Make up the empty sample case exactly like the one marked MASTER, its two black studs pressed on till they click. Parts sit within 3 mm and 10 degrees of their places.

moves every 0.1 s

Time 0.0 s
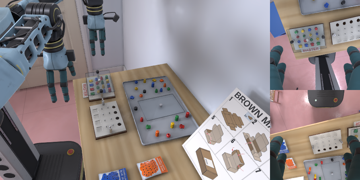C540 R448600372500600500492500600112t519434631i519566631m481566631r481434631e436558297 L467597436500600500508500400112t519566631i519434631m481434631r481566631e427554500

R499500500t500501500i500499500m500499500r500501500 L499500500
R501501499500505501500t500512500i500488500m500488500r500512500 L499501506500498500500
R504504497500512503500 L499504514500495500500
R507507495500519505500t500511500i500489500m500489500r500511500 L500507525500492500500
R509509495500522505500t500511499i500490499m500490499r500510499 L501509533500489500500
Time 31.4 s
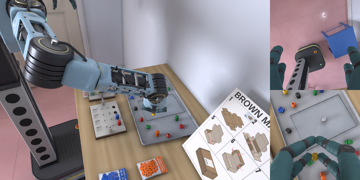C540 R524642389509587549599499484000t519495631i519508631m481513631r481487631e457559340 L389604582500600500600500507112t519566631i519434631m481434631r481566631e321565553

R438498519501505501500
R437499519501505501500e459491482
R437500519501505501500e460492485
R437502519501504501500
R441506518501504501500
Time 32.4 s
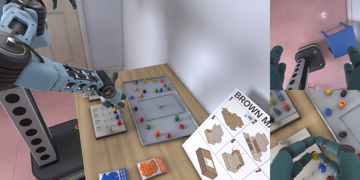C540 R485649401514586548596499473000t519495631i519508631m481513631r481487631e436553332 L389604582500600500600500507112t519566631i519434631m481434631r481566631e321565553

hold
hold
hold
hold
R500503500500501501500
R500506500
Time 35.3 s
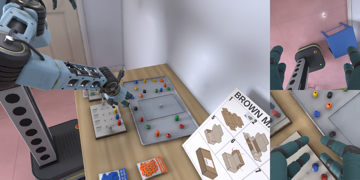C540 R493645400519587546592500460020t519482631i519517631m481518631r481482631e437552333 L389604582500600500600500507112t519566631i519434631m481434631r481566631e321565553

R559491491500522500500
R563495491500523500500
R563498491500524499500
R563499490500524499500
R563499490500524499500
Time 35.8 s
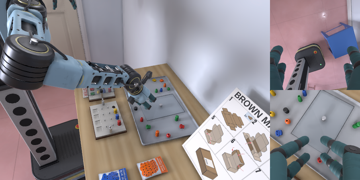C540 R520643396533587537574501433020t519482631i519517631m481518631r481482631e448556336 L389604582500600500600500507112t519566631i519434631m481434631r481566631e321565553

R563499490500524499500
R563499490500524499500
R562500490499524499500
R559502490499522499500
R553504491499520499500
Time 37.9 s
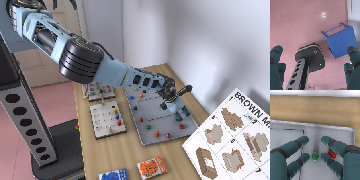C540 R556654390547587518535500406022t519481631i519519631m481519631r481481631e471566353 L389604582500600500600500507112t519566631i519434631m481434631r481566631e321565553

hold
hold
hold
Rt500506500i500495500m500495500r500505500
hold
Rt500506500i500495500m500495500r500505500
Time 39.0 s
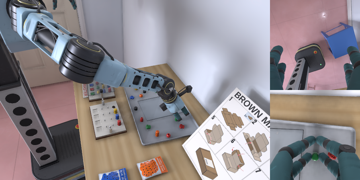C540 R556655390547586518535500406000t519494632i519509632m481514632r481486632e471566353 L389604582500600500600500507112t519566631i519434631m481434631r481566631e321565553

R499496499t500501499i500498499m500497499r500503499
R499490499t500504497i500494497m500492497r500508497
R498481500500496500500t500503498i500495497
R496473501500490500500m500493498r500507498
R490472503500483500500t500503499i500496498
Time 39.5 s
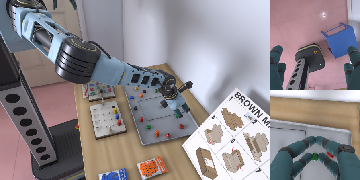C540 R555648390546587520541500409000t519495631i519508631m481513631r481487631e470564351 L389604582500600500600500507112t519566631i519434631m481434631r481566631e321565553

R482475505500479500500
R475482507500477500500
R470487509501476500500
R467491509501475501500
R466494509501475501500
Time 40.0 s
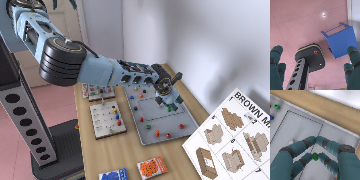C540 R544642394537587534569500427000t519495631i519508631m481513631r481487631e463561345 L389604582500600500600500507112t519566631i519434631m481434631r481566631e321565553

R466496509500475500500
R465498509500475500500t500502499
R464499509500475501500
R465499509501475501500i500496499
R465500508501475501500
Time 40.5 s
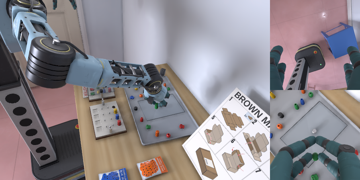C540 R530641398522587545590500456000t519495631i519508631m481513631r481487631e458559341 L389604582500600500600500507112t519566631i519434631m481434631r481566631e321565553

R465500509501474501500
R464500508500474501500i500497498
R464500508500475500500
R464500508500475500500
R464500508500475500500
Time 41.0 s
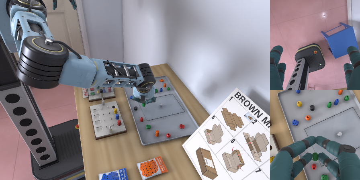C540 R515641402505587550600499490000t519495631i519508630m481513631r481487631e454558339 L389604582500600500600500507112t519566631i519434631m481434631r481566631e321565553

R464500508500475501500
R465500507500475501500
R465500507500475501500
R465500507500475501500
R465501507500475501500
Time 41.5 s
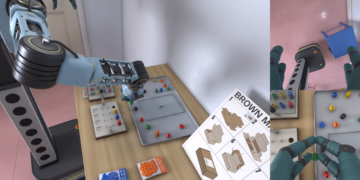C540 R501641405489587548597500523000t519495631i519508630m481513631r481487631e453558338 L389604582500600500600500507112t519566631i519434631m481434631r481566631e321565553

R465501507500475501500
R465502507500475500500
R466503506500475500500
R466506506500475501500
R467510506500476501500
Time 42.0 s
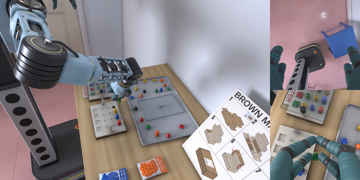C540 R485643408471587540581500559000t519495631i519508630m481513631r481487631e454558339 L389604582500600500600500507112t519566631i519434631m481434631r481566631e321565553

R473515505500477501500
R480520503500478500500
R489520501500483500500
R494513500
R497506499
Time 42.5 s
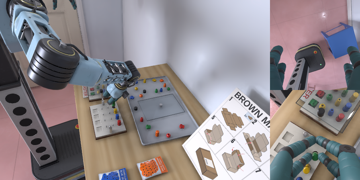C540 R479650409461587532564500577000t519495631i519508630m481513631r481487631e459561342 L389604582500600500600500507112t519566631i519434631m481434631r481566631e321565553

R499502499500499500500
R499500499
hold
R499500500
R500502500
R500505500
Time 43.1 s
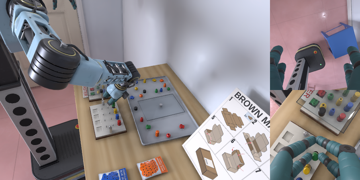C540 R479651409461587532564500577000t519495631i519508630m481513631r481487631e459561342 L389604582500600500600500507112t519566631i519434631m481434631r481566631e321565553

R500507500
R500507500
R500507500
R500506499
R499505499
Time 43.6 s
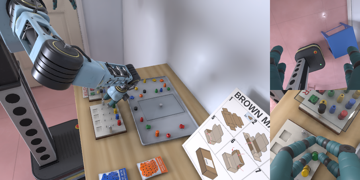C540 R479654409461587532564500577000t519495631i519508630m481513631r481487631e460562343 L389604582500600500600500507112t519566631i519434631m481434631r481566631e321565553

hold
R499501500
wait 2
Rt500501499i500498499m500495498r500505498
Rt500495500i500503500m500499499r500501499
Rt500489500i500508500m500503499r500497499
Rt500488501i500509501m500504500r500496500
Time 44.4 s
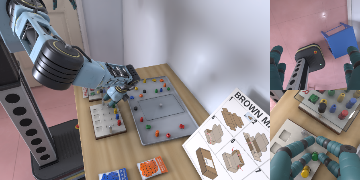C540 R479654409461587532564500577001t519493630i519510630m481514631r481486631e461562343 L389604582500600500600500507112t519566631i519434631m481434631r481566631e321565553

Rm500504500r500496500
hold
Rt500499500m500501500
hold
R500496499
R500489499
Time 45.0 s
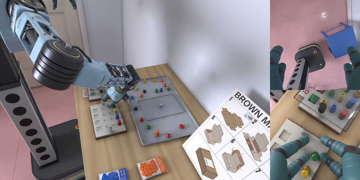C540 R479654409461587532564500577019t519483631i519517631m481518631r481482631e460562343 L389604582500600500600500507112t519566631i519434631m481434631r481566631e321565553

R502481503
R507473509501501500500
R515473520501502500500
R525479533500503500500
R532487542500503500500
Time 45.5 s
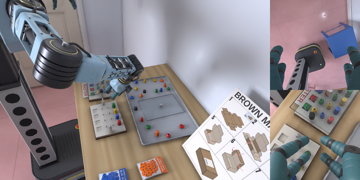C540 R483645415462587533565500576019t519482631i519518631m481518631r481482631e462562344 L389604582500600500600500507112t519566631i519434631m481434631r481566631e321565553

R536493547500504500500
R537497548
R536501548500504500500
R534504545500504499500e530510540
R531508541
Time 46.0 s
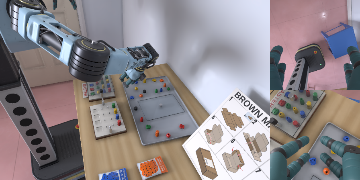C540 R499644434463586534569501573019t519482631i519518631m481518631r481482631e476568359 L389604582500600500600500507112t519566631i519434631m481434631r481566631e321565553

R524514532501503499500
R516520521
R508520510500502499500
hold
hold
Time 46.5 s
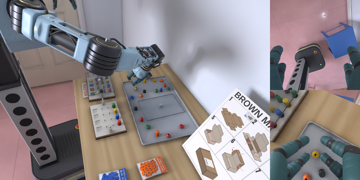C540 R506650443464586535571501571019t519482631i519518631m481518631r481482631e482572369 L389604582500600500600500507112t519566631i519434631m481434631r481566631e321565553

hold
R499501499
hold
hold
hold
R500508499501501499500t500497500i500502500m500502500r500498500
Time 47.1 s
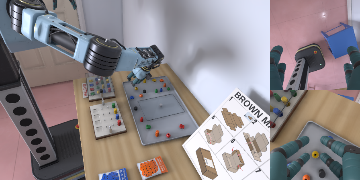C540 R506651443464587535571500571019t519482631i519518631m481518631r481482631e481572369 L389604582500600500600500507112t519566631i519434631m481434631r481566631e321565553

R500517499
R500521499t500498500i500502500m500502500
R500519500
R499512499
R499506499
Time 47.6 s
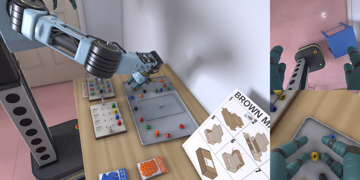C540 R506657444465586536571500570024t519480631i519520631m481520631r481480631e481576371 L389604582500600500600500507112t519566631i519434631m481434631r481566631e321565553

hold
hold
hold
Rt500505500i500494500m500495500r500505500
hold
Rt500506500i500494500m500495500r500505500
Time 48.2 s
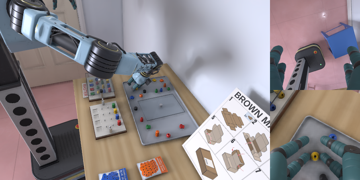C540 R506658443465587536571499570017t519483631i519516631m481517631r481483631e481576371 L389604582500600500600500507112t519566631i519434631m481434631r481566631e321565553

Rt500506500i500494500m500495500r500506500
Rt500506500i500494500m500495500r500505500
Rt500506500i500494500m500499500r500501500
Rt500506499i500494499r500500499
Rt500506500i500494500m500500499
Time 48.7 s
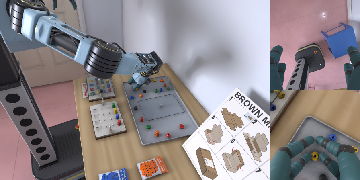C540 R506658443465587536572499570000t519492631i519508631m481515632r481485632e481576371 L389604582500600500600500507112t519566631i519434631m481434631r481566631e321565553

R499499500t500502499i500496498m500492498r500508498
R500493500t500504497i500492495m500487495r500513495
R499485498t500501498i500496497m500493498r500508498
R496473492
R491465484500499500500
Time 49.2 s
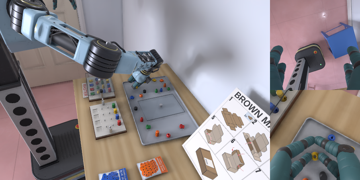C540 R506654443466587536572499570000t519493630i519506630m481514631r481486632e481574369 L389604583500600500600500507112t519566631i519434631m481434631r481566631e321565553

R484468468
R477477454m500493498
R472486444500498501500
R470493439
R469497438500498501500
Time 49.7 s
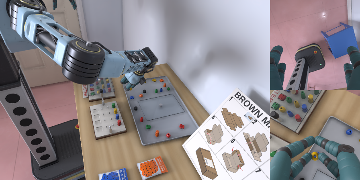C540 R497645425466587536571499571000t519493630i519506630m481514632r481486632e470566352 L389604582500600500600500507112t519566631i519434631m481434631r481566631e321565553

R469499438
R468500438500498501500
R468500438
R468501437500498501500
R469502438e459480479
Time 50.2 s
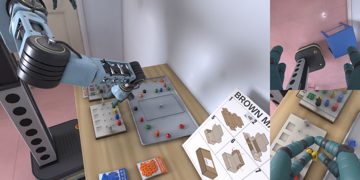C540 R485645402465587536570499572000t519493630i519506630m481514632r481486632e453557338 L389604582500600500600500507112t519566631i519434631m481434631r481566631e321565553

R471505442e464485485
R474509449499498501500
R480516463
R487520476
R493516487
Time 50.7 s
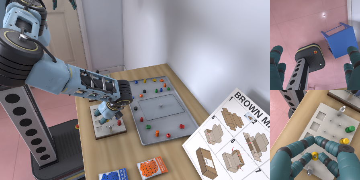C540 R474649380464586535568499573000t519493630i519506630m481514632r481486632e443553334 L389604582500600500600500507112t519566631i519434631m481434631r481566631e321565553

R497509494
R499503498
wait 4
R500500500
R500500501
hold
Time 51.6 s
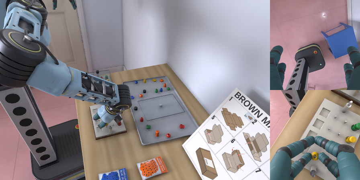C540 R474652379463587534568500573000t519493630i519506630m481514632r481486632e444553334 L389604582500600500600500507112t519566631i519434631m481434631r481566631e321565553

hold
hold
R499502499
R499504499
R499506499
R500508499
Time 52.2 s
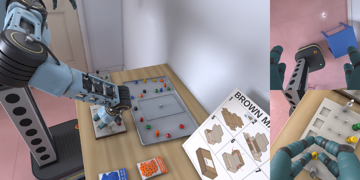C540 R474653379463587534568500573000t519493630i519506630m481514632r481486632e444553335 L389604582500600500600500507112t519566631i519434631m481434631r481566631e321565553

R500509499
R500509499
hold
hold
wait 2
Rt500498500i500501500m500496498r500504498
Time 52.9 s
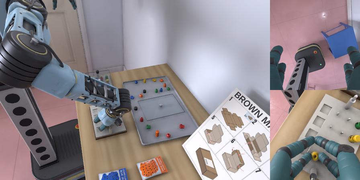C540 R474656379463587534568500573000t519493630i519506630m481514632r481486632e446554335 L389604582500600500600500507112t519566631i519434631m481434631r481566631e321565553

Rt500493501i500507501m500501499r500499499
Rt500489501i500512501m500504499r500496499
Rm500505500r500495500
Rm500504500
R499500500m500502500r500498500
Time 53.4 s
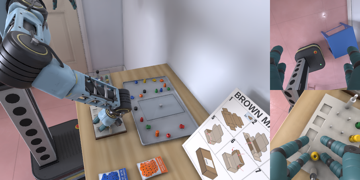C540 R474656379463587534568500573021t519482631i519518631m481519631r481482631e446554335 L389604582500600500600500507112t519566631i519434631m481434631r481566631e321565553

hold
R499499500
R500493500
R501485501500501500500
R505475505500505500500
R512468512500510500500
